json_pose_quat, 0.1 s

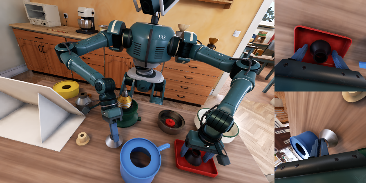R 558 -45 56, 44 37 -82, -62 -53 -57, 7. L 530 280 17, 0 -1 -100, 0 -100 1, 82. Base. Camera 852 41 481, -84 -8 -54, -17 98 13
{"right": {"position": [0.558, -0.045, 0.056], "rotation": [0.271, -0.866, 0.400, -0.128], "gripper": 0.007}, "left": {"position": [0.530, 0.280, 0.017], "rotation": [0.003, 1.000, 0.000, -0.002], "gripper": 0.082}, "base": [0.000, 0.000, 0.000]}

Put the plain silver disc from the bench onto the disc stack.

{"right": {"position": [0.551, -0.054, 0.096], "rotation": [0.272, -0.869, 0.394, -0.126], "gripper": 0.000}, "left": {"position": [0.530, 0.280, 0.018]}}
